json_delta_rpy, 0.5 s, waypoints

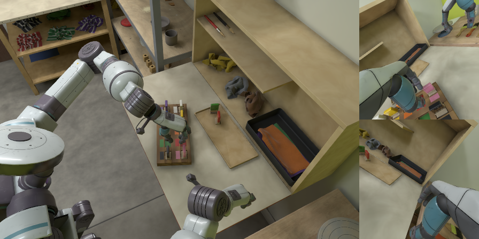R 714 -361 149, 0 0 -100, 100 0 0, 74, tips 21 10 153, 30 105 154, 5 106 155. L 672 -13 118, 5 -2 -100, -92 39 -5, 22, tips 21 -37 153, 30 -79 155, 6 -79 154. Base. Camera 418 -595 1088, 26 55 -80, 90 -43 0

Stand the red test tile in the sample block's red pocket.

{"right": {"position": {"x": 0.2, "y": 0.0, "z": -0.1}, "thumb": {"thumb_x": 0.1, "thumb_y": -0.4, "thumb_z": 0.0}, "index": {"index_x": -0.1, "index_y": 0.2, "index_z": 0.0}, "middle": {"middle_x": 0.0, "middle_y": 0.2, "middle_z": 0.0}}, "left": {"position": {"x": 187.8, "y": 52.2, "z": -3.6}, "rotation": {"roll": -0.2, "pitch": 0.1, "yaw": -1.0}, "thumb": {"thumb_x": 0.2, "thumb_y": 0.0, "thumb_z": 0.0}, "index": {"index_x": 0.0, "index_y": -0.6, "index_z": 0.0}, "middle": {"middle_x": 0.0, "middle_y": -0.5, "middle_z": 0.0}}}
